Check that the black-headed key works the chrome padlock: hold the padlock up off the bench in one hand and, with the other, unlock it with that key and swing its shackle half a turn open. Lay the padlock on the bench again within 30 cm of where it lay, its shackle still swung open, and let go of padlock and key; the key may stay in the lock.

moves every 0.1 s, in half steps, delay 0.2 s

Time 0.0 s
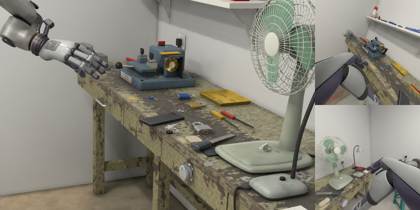C517 R453586623570568521555466424105t516488636i528615637m506616638r482616634 L426604731582557500505493400106t517512636i528385637m506384638r482384634

hold
Rm500498500
Rm500480500r501490502
Rm500458495r504459498
Rm500436476r506431479
Rm500440461r505431459
Rr503457464
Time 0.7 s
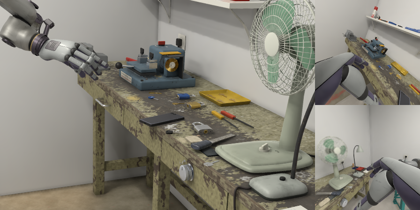C517 R453586623570568521555466424101t516488636i528615637m506596638r484602636 L426604731582557500505493400106t517512636i528385637m505384638r482384634

Rr501482473
Rr500494486
Rr500497492
Lm500501500
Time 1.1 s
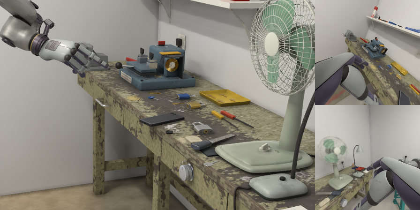C517 R453586623570568521555466424071t517488636i528615637m505537600r489533594 L426604731582557500505493400106t517512636i528385637m505384638r482384634

Lm500519500r501510502
Lm500542495r504541499
Lm500565476r506569479
Li500501500m500560461r505570459
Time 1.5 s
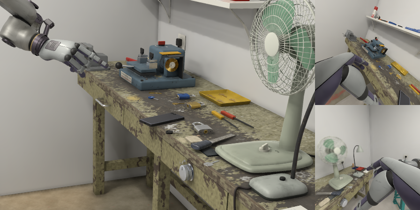C517 R453586623570568521555466424071t517488636i528615637m505536599r489531588 L426604731582557500505493400106t517512636i528385637m505388638r483386634

Lr503543463
hold
Lr500505490
Ri500499500 Li500501500r500503491
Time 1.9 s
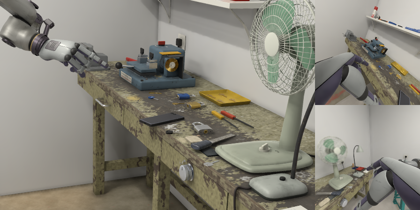C517 R453586623570568521555466424071t517488636i528615637m505536599r489531588 L426604731582557500505493400072t517512636i528386637m505462602r489465599

R518500516496492501500t500506501i499494501 L511496503505504497500t500494501i499509501
R546500541491480502500t500511501i499488501 L529488507514508496500t500489501i499514501
R566500559487472500500t500512501i499486501 L543484511518510495500t500487501i499514501
R570500565485468500500t500512500i499488500 L548482512521512492500t500488500i499512500
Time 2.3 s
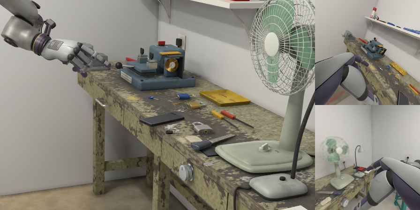C517 R456586626569569522559464427066t517491636i528611638m506536599r489531588 L428604732583556500503495400065t517509636i528391638m506463599r489469589

R572502567484468499500t500510499i499490497 L549484510521514492500t500489500i499511500
R570504567482466499500t500510493i499490490 L548482506521514492500t500488500i499510500
R566508566482466497500t500511485i499488481 L546482507521512492500t500488500i499511500
R563510561484468497500t500513481i499488479 L546484505522512490500t500489500i499511500
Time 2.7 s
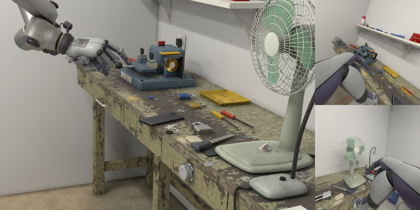C517 R471587640563572529574457448043t517506636i527595637m505536599r489531588 L439600734586552500493511401042t517494637i526407638m505463599r489469588

R561512560484468499500t500511485i499489485 L545484503522514490500t500490500i499512500
R558514557482468497500t500502498i500499500m500500499 L544486501521514492500t500491500i499513500
R556518556482468497500t500507497i499494496m500499496r500499496 L542486500521512492500t500491500i500506500
R553522553480468496500t500504497i500499498m500500499r500500499 L542488498521512492500t500491500i500506500
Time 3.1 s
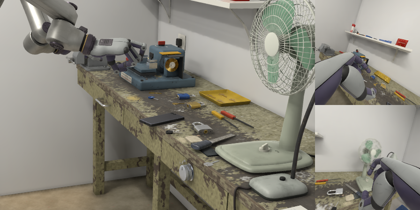C517 R485589654555576534583451473021t517521617i526580615m505536599r489531588 L449596735589546499485528405022t517481637i525421639m505463599r489469588

R550522550480468496500t500501496i500499496m500500501r500500501 L540488497519512491500t500498499i499506498m500501499
R548526548480468496500t500501497i500500499 L541490496519514491500t501488497i499517495m500502496r500501496
R545528545480470496500t500503499i499494497m500499499r500500499 L540490493519514491500t500497500i500501500m500500499r500501500
R541530544480470496500t500502499i500499500m500501500r500501500 L538492492519514491500t500491498i499506498m500500499r500501499
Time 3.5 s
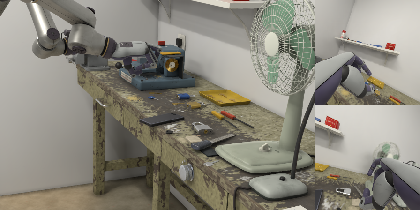C517 R496595665549580534585448501017t517524615i526579614m506536598r489530588 L459593734591541497478543413009t517473637i524430638m506464599r489469588

R539532539480470498500r500501500 L536494492519512491500t501483495i499513494m500501496r500501496
R536534534480470498500t500499500m500501501r500500501 L534496489517512491500t499500500i500498500m500500501r500500501
R535538531478470496500 L533496487517514491500t499507502i501489503r500499502
R533540531478470496500 L531496488517514491500
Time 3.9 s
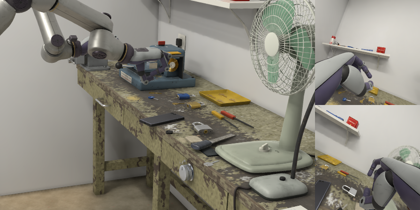C517 R505602673543585531581449528015t517526614i526577614m506537598r489531588 L467591732593536494473557422000t518459633i523444633m506464595r489470585

R530540526478472498500 L531498486517514491500
R527540521478472498500 L529500486517514491500i500498501
R524544518478472498500 L527502485516514490500
R521546515478472498500 L525502485516514490500
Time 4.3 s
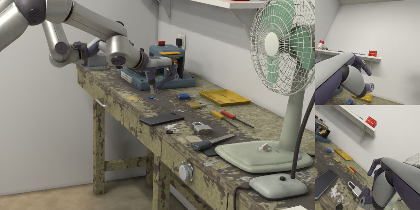C517 R511612679538589525571455554015t517525614i526578614m505537599r489531588 L474590729594530488470569434006t516469636i524429638m506464598r489469588

R518548510476472497500 L522502483516514490500
R517550505476474497500 L520504483516514490500
R515552500478474498500 L520506483514514489500
R511550499475474499500 L518506482514514489500
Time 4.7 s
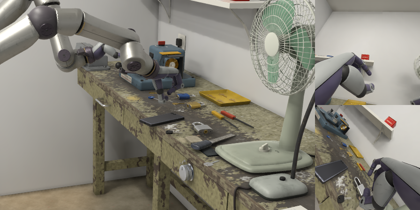C517 R516622681535592515556466575015t517525614i526578614m505537599r489531588 L480590725595525481469578446006t516469636i524429638m505464598r489469588

R510550495475474499500 L516508482514514489500
R507550492475476499500 L513510483514514489500
R504546487475478499500 L511510484512512489500
R502538488479480500500 L508506486509512490500
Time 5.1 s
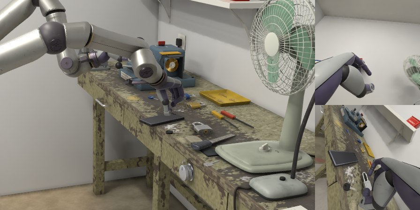C517 R518634680534594505539482590015t517525614i526578614m505537599r489531588 L484592720594520474470586458006t516469636i524429638m505464598r489469588

R503528490485486500500 L505506489506508493500
R501512496
L500500500500502500500
hold
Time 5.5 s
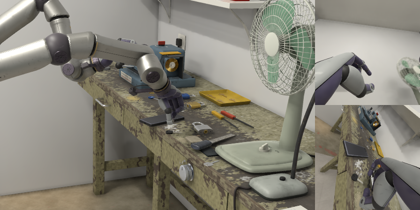C517 R519641677534594496528494596015t517525614i526578614m505537599r489531588 L485593718594516469473590466006t516469636i524429638m505464598r489469588

L500500500
R498510508
R494524521
R492534527500498500500
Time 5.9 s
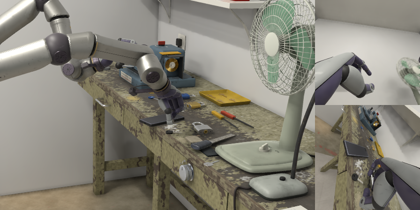C517 R518641677534594496528494596015t517525614i526578614m505537599r489531588 L485593718593516468472590466006t516469636i524429638m506464598r489469588

R491538524
R494534515
R497528510
R499524504
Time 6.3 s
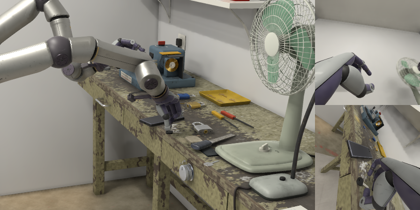C517 R517648682534594496527494596015t517525614i526578614m506537599r489531588 L485593718593517468472590466006t516469636i524429638m505464598r489469588

R500520500
R501514498
R500510500
R500508500
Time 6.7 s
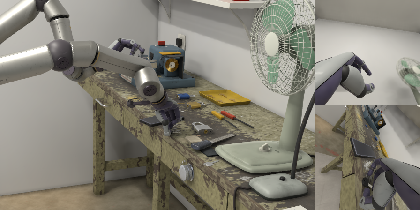C517 R517653683534594496527494596015t517525614i526578614m506537599r489531588 L485593718593517468472590466006t516469636i524429638m505464598r489469588

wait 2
R500506500
R500508500
Ri500500501
hold
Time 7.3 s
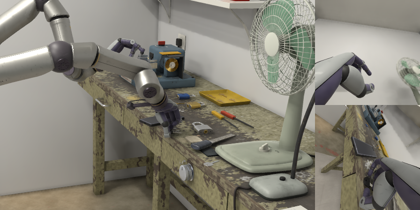C517 R517654683534594497527494596015t517525614i526578613m506537599r489531588 L485593718593517468472590466006t516469636i524429638m505464598r489469588

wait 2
R500504500t500502499i500498501
Rt500504499i500496501
hold
R499504498t500504499i500496500
Ri500496500
Rt500502500i500496501
Rt500502500i500496501
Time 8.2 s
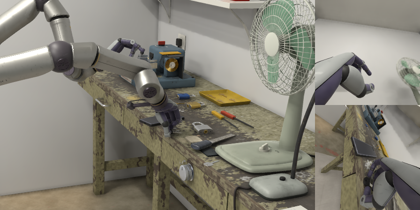C517 R517654683534594497527494596009t517529613i525574614m505537599r489531588 L485593718593517468472590466006t516469636i524429638m506464598r489469588

Rt500503500i500496501
Rt500503500i500496501
Rt500500499i500499499
Rt501503498i500497498m500498496r500499496
Rt501506497i500494496m500498495r500498495
